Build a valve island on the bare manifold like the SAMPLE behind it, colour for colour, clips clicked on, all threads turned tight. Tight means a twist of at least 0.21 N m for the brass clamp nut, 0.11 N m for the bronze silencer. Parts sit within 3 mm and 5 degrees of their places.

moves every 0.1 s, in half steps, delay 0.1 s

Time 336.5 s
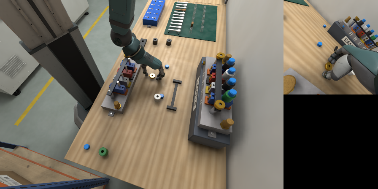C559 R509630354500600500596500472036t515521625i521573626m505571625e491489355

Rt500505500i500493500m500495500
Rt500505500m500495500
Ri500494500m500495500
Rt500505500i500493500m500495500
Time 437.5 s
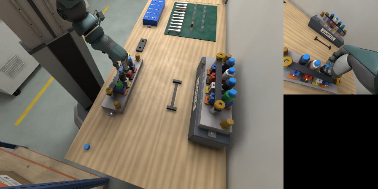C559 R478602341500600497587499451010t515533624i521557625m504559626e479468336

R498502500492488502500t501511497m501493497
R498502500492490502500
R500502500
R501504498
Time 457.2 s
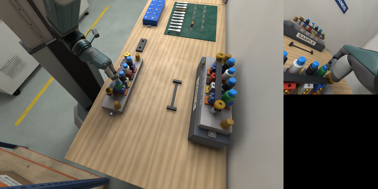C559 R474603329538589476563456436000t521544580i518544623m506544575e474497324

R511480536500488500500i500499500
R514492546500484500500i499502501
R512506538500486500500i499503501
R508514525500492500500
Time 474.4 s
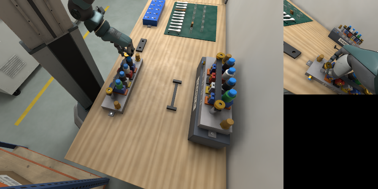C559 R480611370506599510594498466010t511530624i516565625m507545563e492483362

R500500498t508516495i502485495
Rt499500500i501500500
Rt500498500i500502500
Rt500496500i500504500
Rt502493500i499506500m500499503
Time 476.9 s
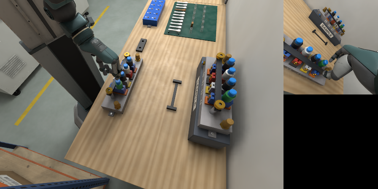C559 R468601327491598481590500456022t515521624i515573625m507544574e471468323

R493512479
hold
R498500499
hold
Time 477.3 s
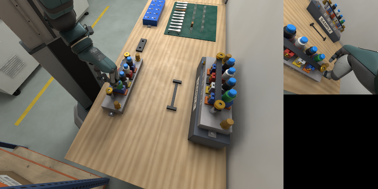C559 R467603324490597479590500456022t515521624i515573625m507544574e470469321

hold
hold
R500510498500502500500
R497522497
R497526495500502500500
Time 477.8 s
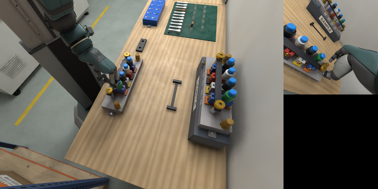C559 R466606323489597479589500455022t515521624i515573625m507544574e469472320

R498526492500502500500
R497524495500502500500
R497520495500502500500
R500512498
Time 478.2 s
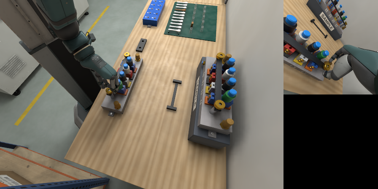C559 R466610322489597479589500454022t515521624i515573625m507544574e469477319

hold
R500500500
hold
Rt500504500i500496500
hold
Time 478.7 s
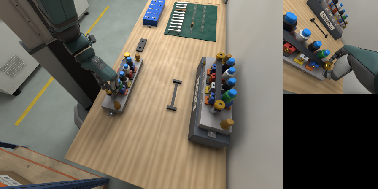C559 R466611322489597479589500454021t515522624i515572625m507544574e469477319

Ri500496500
Rt500503500i500496500
Ri500496500
Rt500503500i500496500
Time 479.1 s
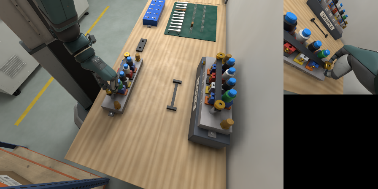C559 R466611322489597479589500454014t516526624i515567625m507544574e469477319

Ri499500500
Rt500500501i500501500
Rt500509498i501488497m500500499
Rt502521493i504476492m500500497
Rt503530488i506469487
Ri505470487m500500497
Rt502530488i506469486m500500497
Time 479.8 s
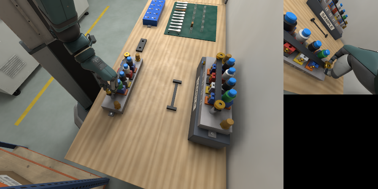C559 R466611322489597479589500454010t516529624i515565625m507544571e469477319

Rm500500497
Rm500500497
R500500500502502500500
R500500498507510496500m500500497
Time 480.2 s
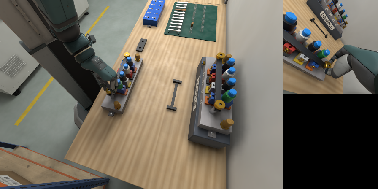C559 R466611322489597480588500452010t516529624i515565625m507544567e469477319

R500500498513520493500
R499500496516526490500m500500497
R497500497516528488500
R497500497514528488500t505529488m500501498
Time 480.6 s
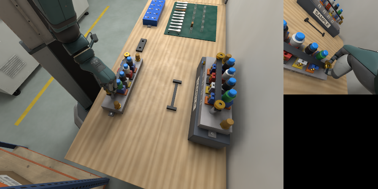C559 R466611322494600492578499437010t513529624i516564625m507544564e468476317

R497500497513528486500
R497500497511528487500
R495500497511528487500
R493500496511528485500t510530488i505470487
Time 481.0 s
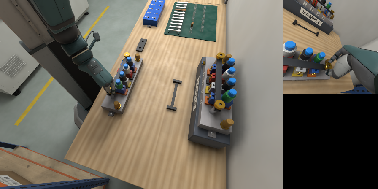C559 R466611322504600501564499423010t510529623i516564625m507545563e466477316

R493500496511528485500
R493500498510528483500
R493502498510528483500t512530488i505471487
R491502498508528483500
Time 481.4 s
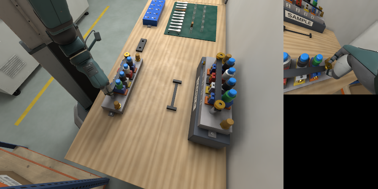C559 R466611322516598507547498412010t510529623i516564625m507545563e465479315

R491502498508526483500
R493502498505518488500
Rt514530488
hold
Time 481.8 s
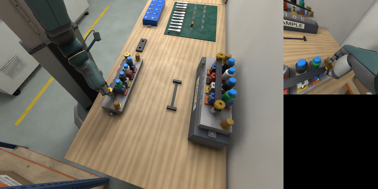C559 R466611322524597508538498408010t510529623i516564625m507545563e464481314

hold
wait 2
Rt515530488
hold
hold
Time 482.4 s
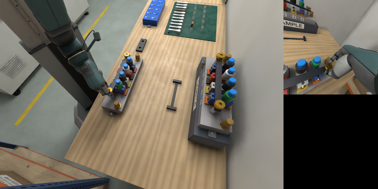C559 R466611322524597508539498408010t511529623i516564625m507545563e464482314

Rt508516496i502485495
Rt499500500i500499500
Rt499498500i500502500
Rt500496500i500504500
Rt502494500i500506500m500499503
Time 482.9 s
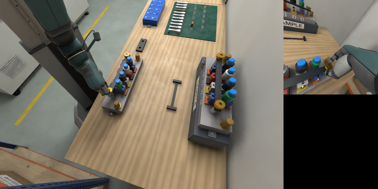C559 R466611322524597508538498408015t510526624i516567625m507545563e464482314

Rt503494501i499506500m500499506
Rt504497501i499503500
Ri499500500m499500506
Rt502501500m499500505
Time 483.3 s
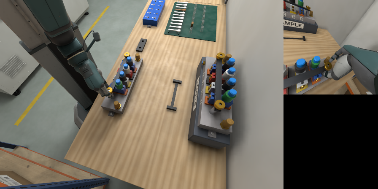C559 R465611322524597507538498408022t513521624i515572625m507544569e464482313

Rm500500504
Rm500500502
hold
Rm500500501
R498492500t501488500i500512500
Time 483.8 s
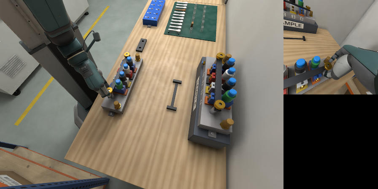C559 R465611322524597507538498408021t514522624i515572626m506544573e464482313

R494476500500502500500t501476500i500523500
R491460498498500500500t500468498i500531498
R491452498497498503500t500477498
R495448497496492507500
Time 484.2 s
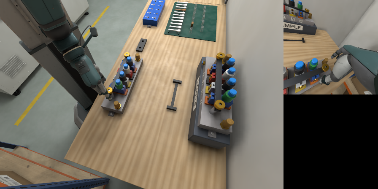C559 R464604321523597506538497408066t515492624i515603624m506544574e462475313

R500448498493482512500
R505446497489476515500t500499500
R511446493490474517500
R513446493492474518500
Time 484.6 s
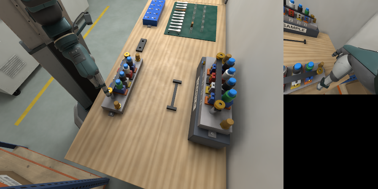C559 R465591320510599502554496416072t515488623i515605624m506544574e461460316

R513450493494476518500
R511458493496480516500
R509468494497486511500
R505480497500492506500
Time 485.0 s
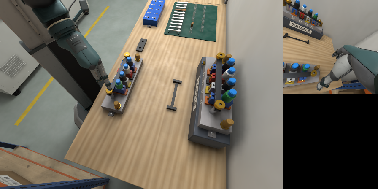C559 R466584319501600500564499424072t515488623i515605624m506544574e458446322

hold
R502500500
hold
hold
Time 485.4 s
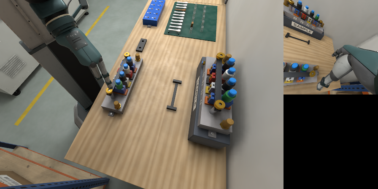C559 R466583319500600500565500424072t515488623i515605624m506544574e458444322

hold
hold
hold
hold
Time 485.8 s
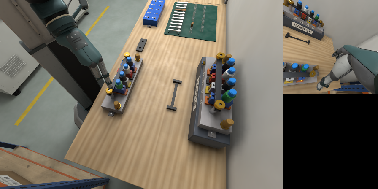C559 R466583319500600500565500424072t515488623i515605624m506544574e458444322

hold
hold
hold
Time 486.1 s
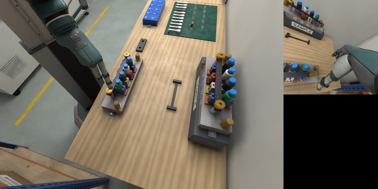C559 R466583319500600500565500424072t515488623i515605624m506544574e458444322

hold
hold
hold
hold
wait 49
done
